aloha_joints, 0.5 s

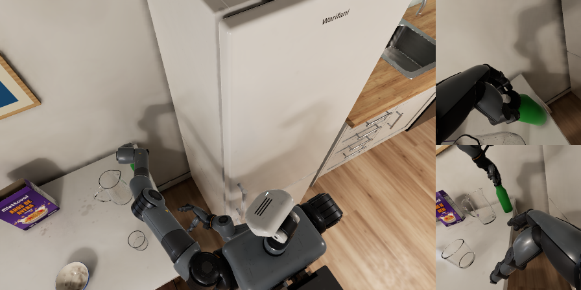R joints 11 15 -72 94 -44 -40 138, 408 196 873, 17 82 -54, 98 -20 1, 96, tips 17 -13 122, 29 106 123, 6 107 124, -18 107 121. L joints 89 35 -127 44 121 -24 23, 803 285 954, 1 0 -100, -100 1 -1, 45, tips 17 -15 124, 26 -76 124, 6 -77 125, -14 -43 56. Torso joints 720. Camera -70 216 2217, 49 -23 -84, -47 -88 -4
[1.561, 0.612, -2.214, 0.766, 2.112, -0.422, 0.401, 0.47, 0.017, -0.015, 0.124, 0.026, -0.076, 0.124, 0.006, -0.077, 0.125, -0.014, -0.043, 0.056, 0.194, 0.263, -1.265, 1.640, -0.764, -0.697, 2.411, 1.00, 0.017, -0.013, 0.122, 0.029, 0.106, 0.123, 0.006, 0.107, 0.124, -0.018, 0.107, 0.121, 0.720]

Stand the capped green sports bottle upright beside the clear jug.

[1.642, 0.673, -2.229, 0.869, 2.079, -0.440, 0.447, 0.91, 0.017, 0.005, 0.123, 0.028, -0.099, 0.125, 0.006, -0.098, 0.125, -0.013, -0.041, 0.066, 0.194, 0.263, -1.265, 1.642, -0.763, -0.699, 2.409, 1.00, 0.017, -0.014, 0.121, 0.029, 0.106, 0.123, 0.006, 0.107, 0.124, -0.018, 0.107, 0.121, 0.720]
